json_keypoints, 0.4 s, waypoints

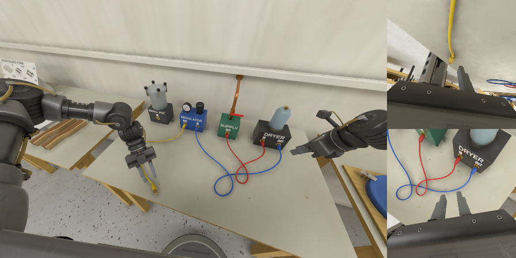R 473 -353 1031, 36 24 -90, 56 -83 0, 26. L 361 223 905, -51 -36 -78, 59 -81 0, 31. Base. Camera 132 9 1433, 71 8 -70, 11 -99 0
{"right": {"points": [430.1, -382.1, 1139.3, 460.2, -334.5, 1030.9, 485.7, -372.2, 1031.0]}, "left": {"points": [421.8, 266.1, 998.8, 376.0, 202.3, 904.6, 346.4, 243.3, 904.9]}, "base": [0.0, 0.0, 0.000]}

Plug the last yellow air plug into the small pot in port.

{"right": {"points": [430.1, -381.9, 1139.4, 460.2, -334.4, 1031.0, 485.7, -372.1, 1031.1]}, "left": {"points": [404.7, 254.3, 961.2, 358.8, 189.0, 868.1, 329.0, 229.7, 868.0]}, "base": [-0.1, 0.0, 0.000]}
